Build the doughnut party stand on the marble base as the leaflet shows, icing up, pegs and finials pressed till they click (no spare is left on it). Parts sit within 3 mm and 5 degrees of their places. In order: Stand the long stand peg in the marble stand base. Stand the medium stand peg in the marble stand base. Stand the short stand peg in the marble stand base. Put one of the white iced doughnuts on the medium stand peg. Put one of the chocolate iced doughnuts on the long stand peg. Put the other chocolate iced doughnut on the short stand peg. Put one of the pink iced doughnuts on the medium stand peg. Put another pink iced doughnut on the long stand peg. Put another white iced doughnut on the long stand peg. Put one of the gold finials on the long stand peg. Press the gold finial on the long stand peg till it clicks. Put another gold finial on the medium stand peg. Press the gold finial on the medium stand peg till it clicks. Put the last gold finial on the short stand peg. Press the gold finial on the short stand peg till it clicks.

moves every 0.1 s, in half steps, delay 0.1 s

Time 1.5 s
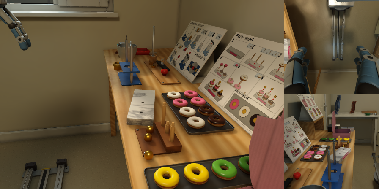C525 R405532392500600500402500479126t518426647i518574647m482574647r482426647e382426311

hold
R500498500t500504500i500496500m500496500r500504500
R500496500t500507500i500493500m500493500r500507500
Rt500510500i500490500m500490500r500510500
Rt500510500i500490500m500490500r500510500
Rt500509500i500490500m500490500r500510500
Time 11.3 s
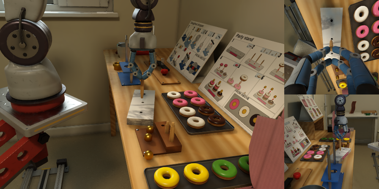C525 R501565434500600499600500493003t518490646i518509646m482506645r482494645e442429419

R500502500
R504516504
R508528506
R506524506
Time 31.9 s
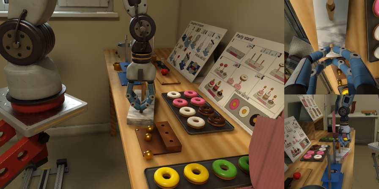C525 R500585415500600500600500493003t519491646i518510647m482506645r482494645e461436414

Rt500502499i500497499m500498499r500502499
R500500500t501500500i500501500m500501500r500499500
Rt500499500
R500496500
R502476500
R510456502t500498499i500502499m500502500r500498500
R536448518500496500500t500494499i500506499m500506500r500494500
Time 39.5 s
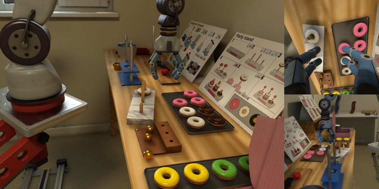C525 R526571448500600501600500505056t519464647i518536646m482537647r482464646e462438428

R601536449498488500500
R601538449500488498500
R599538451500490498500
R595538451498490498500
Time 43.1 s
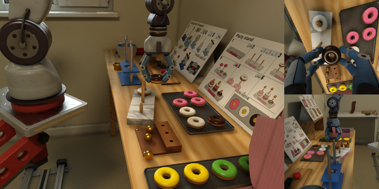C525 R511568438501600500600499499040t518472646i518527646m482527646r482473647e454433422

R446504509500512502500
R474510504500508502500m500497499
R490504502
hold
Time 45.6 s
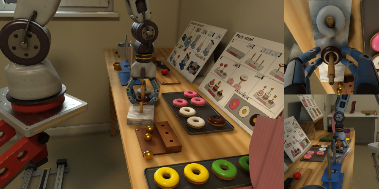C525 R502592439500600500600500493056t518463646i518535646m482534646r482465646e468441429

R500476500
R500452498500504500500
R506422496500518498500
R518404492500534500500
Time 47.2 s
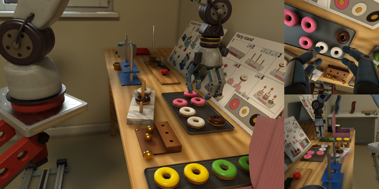C525 R554574416500600500550500414056t518464646i518536646m482536646r482464646e480448415

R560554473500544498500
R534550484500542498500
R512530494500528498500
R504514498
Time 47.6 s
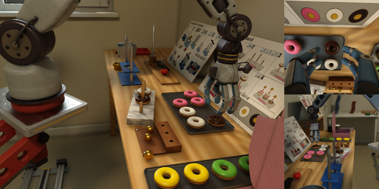C525 R565585411500600500522500402056t518464646i518536646m482536646r482464646e493459412

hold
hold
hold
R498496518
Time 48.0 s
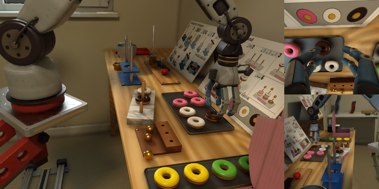C525 R565585411500600500520500402056t518464646i518536646m482536646r482464646e494460412

R498494534
R496498540
R496504534500498500500
R498504522
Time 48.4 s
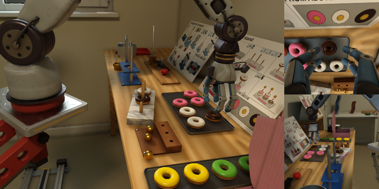C525 R565585417500600500520500402056t518464646i518536646m482536646r482464646e493459414

hold
hold
hold
R502522500
R502542500
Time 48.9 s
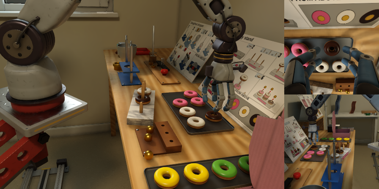C525 R564585419500600500521500402056t518464646i518536646m482536646r482464646e494459416

R502550500
R500540498t500502500i500498500m500499500r500502500
R500532498t500505500i500495500m500495500r500505500
R500522500t500508500i500492500m500492500r500508500
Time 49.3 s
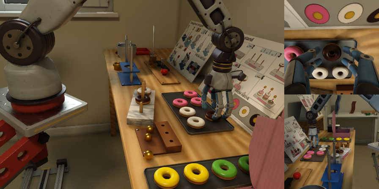C525 R565594419500600500521500402056t518464646i518536646m482536646r482464646e498464416

R500510500t500505500i500495500m500495500r500505500
Rt500505500i500495500m500495500r500505500
Rt500501500i500498500m500498500r500502500
Rt500504499i500494499m500494499r500506499
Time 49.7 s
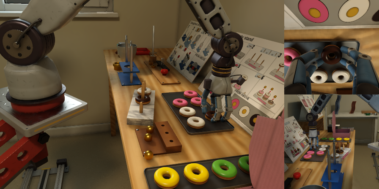C525 R565597419500600500521500402044t518470647i518531647m482530646r482470647e499465416

hold
R500494500
R500484500
R494464500m500496499
R482448502500498500500
R448444501500478500500
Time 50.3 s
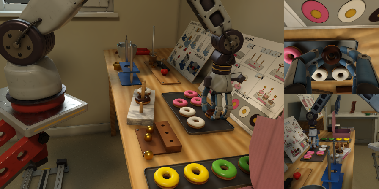C525 R564593419500600500521500402042t518471646i518529646m482529646r482471646e497463416

R414456501500454502500
R392468501500442502500
R386480501500440500500
R384482501500440500500
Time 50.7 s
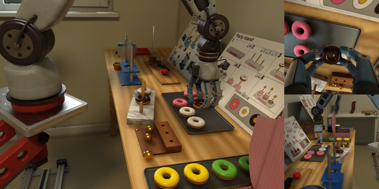C525 R549584419500600500545500411041t518472646i518529646m482528646r482471646e485451416

R384484501500438502500
R386484501500438502500
R386484501500440502500
R388486501500440502500
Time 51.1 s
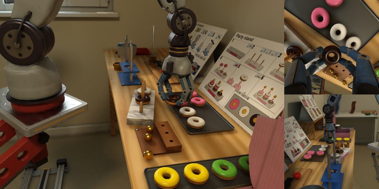C525 R526580419500600500579500439041t518472646i518529646m482528646r482472646e470441416

R392488501500440502500
R412494499500440502500
R436500499500444500500
R468504500500464502500
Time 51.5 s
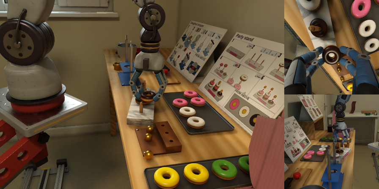C525 R504578419500600500597500477040t518472646i518528646m482528646r482472646e456434415

hold
R500500500500498502500
hold
hold
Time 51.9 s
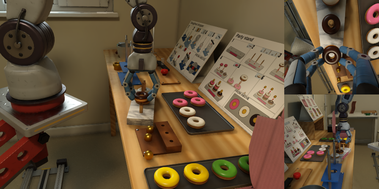C525 R500578419500600500600500493040t518472646i518528646m482528646r482472646e454433415

R502508500
R502518500
R500536500
R500548500
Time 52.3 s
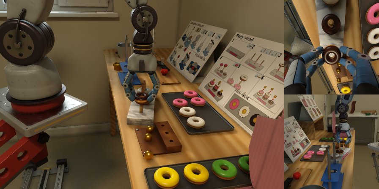C525 R500580419499600500600501493040t518472646i518528646m482528646r482472646e456434415

R500552500
R500544500t500501500i500498500m500498500r500502500
R500528500i500499500m500499500r500501500
R500514500t500499500i500501500m500501500r500499500
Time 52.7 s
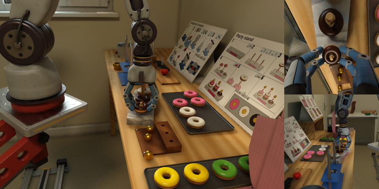C525 R500590419499600500600501493040t518472646i518528646m482528646r482472646e466438416

hold
Rt500499500i500501500m500501500r500499500
Rt500499500i500501500m500502500r500499500
Rt500496500i500503500m500503500r500497500
Rt500493500i500506500m500506500r500493500
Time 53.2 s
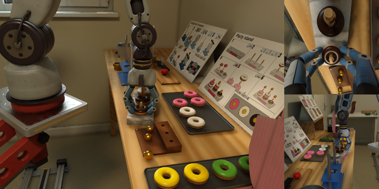C525 R500591419499600500600501493043t518471646i518530646m482529646r482470646e468439416

Ri500506500
Rm500504500
R500486500
R500464500
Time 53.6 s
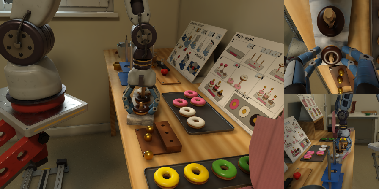C525 R500591419499600500600501493055t518464646i518535646m482535646r482464646e468439416

R506436504
R512416512m500501500
R532414528500498500500
R551428545500492500500
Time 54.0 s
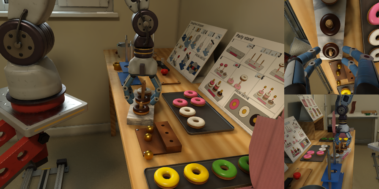C525 R501580420500600500600500493056t518464646i518536646m482535646r482464646e456434416

R571458561500490500500
R579482569500488500500
R585506573500488500500
R583518571502488500500
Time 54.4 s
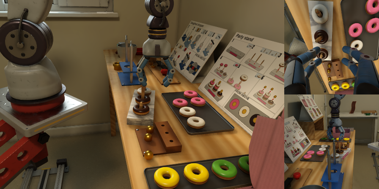C525 R514570432500600500600500499056t518464646i518536646m482536646r482464646e455434420

R583528571502490500500
R581530569500490498500
R581532571500490498500
R579532569502488498500
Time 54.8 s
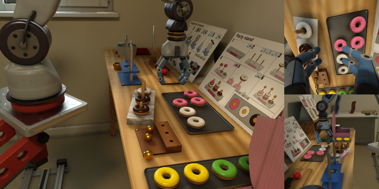C525 R531574446500600500600501507056t518464646i518536646m482536646r482464646e470442428

R579534569502488500500
R577532567502488498500
R563532557500490498500
R546528541500490498500
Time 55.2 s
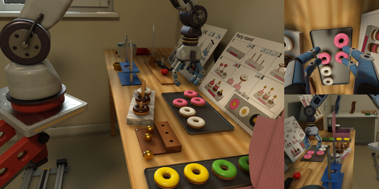C525 R547581460500600500599500515056t518464646i518536646m482536646r482464646e483453437

R528518522500492500500
R512508508
hold
hold
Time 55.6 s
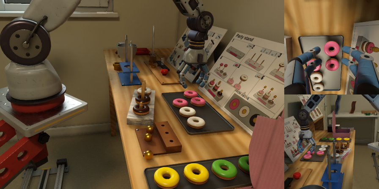C525 R554585466499600500598501520056t518464646i518536646m482536646r482464646e488459440

R500520498502500498500
R500542498
R500550498
R500542500t500501500i500498500m500499500r500502500
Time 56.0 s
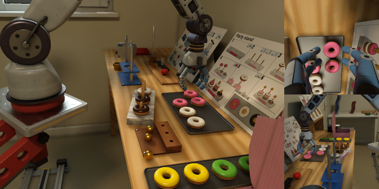C525 R554589466500600501598500520056t518464646i518536646m482536646r482464646e490461441

R500530500t500505500i500495500m500495500r500505500
R500522500t500508500i500492500m500492500r500508500
R500510500t500504500i500495500m500496500r500505500
R500504500t500504500i500495500m500496500r500505500
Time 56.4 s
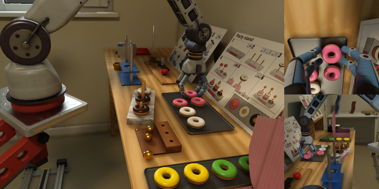C525 R554596466500600501598500520048t518468646i518532646m482532646r482468646e493465442

Rt500499500i500501500m500496500r500504500
Ri500501500r500500501
Rt500501500i500498500m500499500r500502500
R500494500t500505500i500493499m500495500r500506499
R498484500m500496499
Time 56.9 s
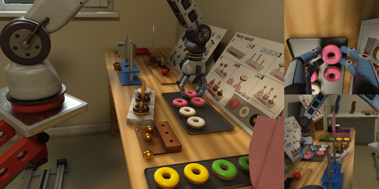C525 R554597466500600501598499520045t518469646i518531646m482529646r482470647e493465442

R490464498t500504499m500495499
R474450498m500495499
R444444493500506500500
R416448489500512500500i500495499r500505499
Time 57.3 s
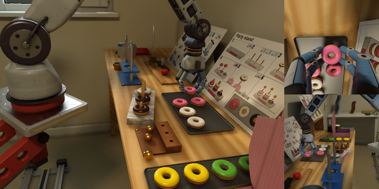C525 R552590465501600501598499520041t518471646i518528646m482528646r482472647e489460441

R398452487500516500500
R392456487500516500500
R392456487500516500500
R392456485500516502500
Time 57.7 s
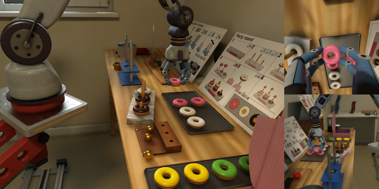C525 R533580463501600501599499511040t518472646i518528646m482527646r482472647e474447437

R394460487500516502500
R398466487500516502500
R418486489500516502500
R444504491500514502500
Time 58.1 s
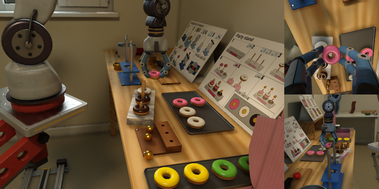C525 R511572460502600501600498499039t518472646i518527646m482527646r482473646e456436432

R472510498
R490504500500504502500
hold
Rr500503499
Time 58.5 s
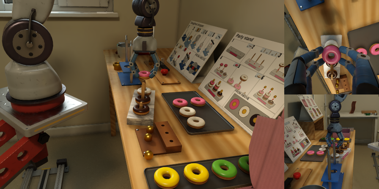C525 R503573459501600501600499493039t518472646i518527646m482527646r482473646e452434431

hold
R502508500
R502518500
R500536500
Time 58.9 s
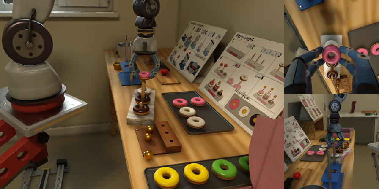C525 R504574459500600501600500492039t518472646i518527646m482527646r482473646e453435432

R500548500
R500552500
R500542500i500498500r500502500
R500526500500500498500t500501500i500499500m500499500r500501500
